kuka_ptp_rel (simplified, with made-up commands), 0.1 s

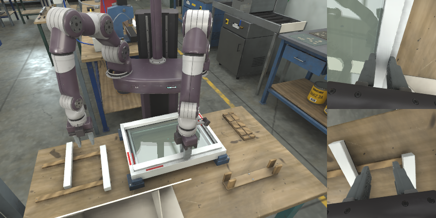R joints 23 31 29 110 -1 10 -38, 352 -314 76, 0 0 -100, -28 96 0, 44. L joints -11 32 31 97 0 19 -61, 426 118 87, 2 0 -100, 95 31 2, 25. Torso joints 773. Base. Camera 975 41 741, -79 -1 -61, 0 100 -1

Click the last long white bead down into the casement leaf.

R: PTP_REL {A1 0.03, A2 0.00, A3 0.04, A4 0.04, A5 0.03, A6 -0.10, A7 -0.06}
L: PTP_REL {A1 -0.01, A2 -0.18, A3 0.00, A4 0.14, A5 -0.02, A6 0.01, A7 0.02}
L: GRIP(0.0)
